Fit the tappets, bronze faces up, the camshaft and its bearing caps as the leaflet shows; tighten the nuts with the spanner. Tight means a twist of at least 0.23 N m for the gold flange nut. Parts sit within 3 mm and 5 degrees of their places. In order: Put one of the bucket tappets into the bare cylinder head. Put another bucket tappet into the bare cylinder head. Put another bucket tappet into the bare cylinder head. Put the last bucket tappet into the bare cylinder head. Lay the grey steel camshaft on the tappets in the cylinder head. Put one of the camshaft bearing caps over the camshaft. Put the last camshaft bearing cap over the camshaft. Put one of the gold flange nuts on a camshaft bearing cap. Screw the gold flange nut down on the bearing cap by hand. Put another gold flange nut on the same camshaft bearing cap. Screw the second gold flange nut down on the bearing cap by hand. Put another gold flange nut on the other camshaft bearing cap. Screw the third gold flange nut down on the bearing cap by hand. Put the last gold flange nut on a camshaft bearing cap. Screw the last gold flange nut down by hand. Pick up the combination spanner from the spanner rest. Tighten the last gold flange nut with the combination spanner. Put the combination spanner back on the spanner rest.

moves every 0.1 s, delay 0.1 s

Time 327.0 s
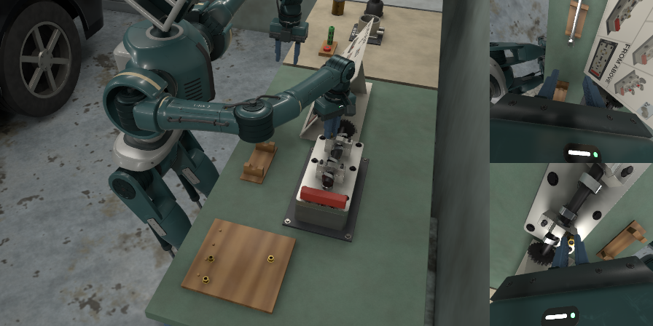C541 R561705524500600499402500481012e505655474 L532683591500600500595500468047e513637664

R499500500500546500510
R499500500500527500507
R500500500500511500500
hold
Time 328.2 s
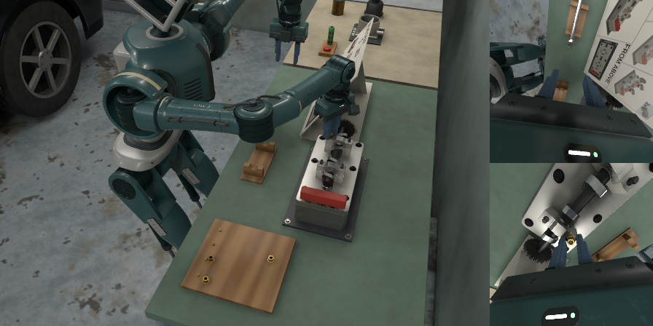C541 R561705524500600499444499417019e506656475 L532683591500600500595500468047e513637664

R500500500500438500500
R500500500501438500500
R500500500501438500500
R500500500500438500500
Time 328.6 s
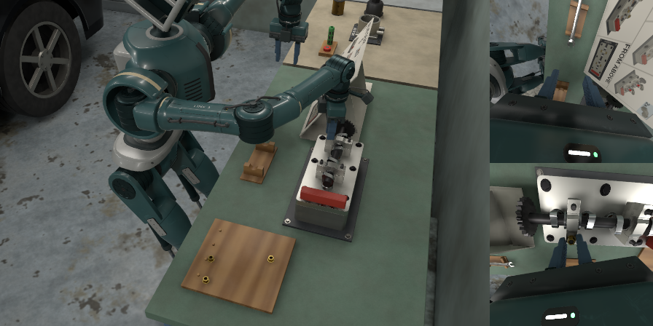C541 R561705524500600500519500402019e506657474 L532683591500600500595500468047e513637664

R500500500500438500500
R500500500500438500500
R500500500500438500500
R500500500500437500500
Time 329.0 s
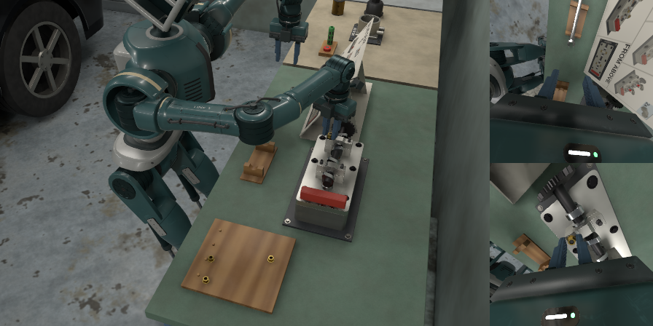C541 R561705524500600499593500463019e506657474 L532683591500600500595500468047e513637664

R500500500500437500500
R500500500500438500500
R500500500500438500500
R500500500500438501500
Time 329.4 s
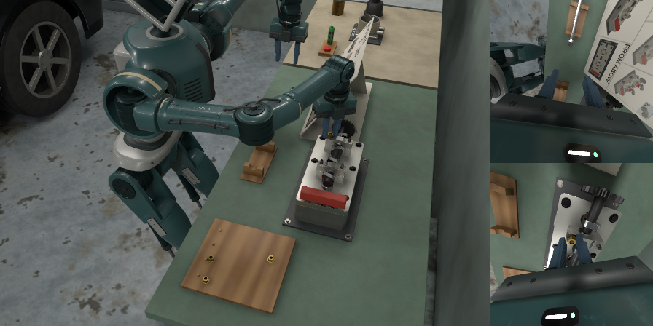C541 R561705524500600500587500550019e506658474 L532683591500600500595500468047e513637664

R500500500500438501500
R500500500500438500500
R500500500500439500500
R500500500500445500500
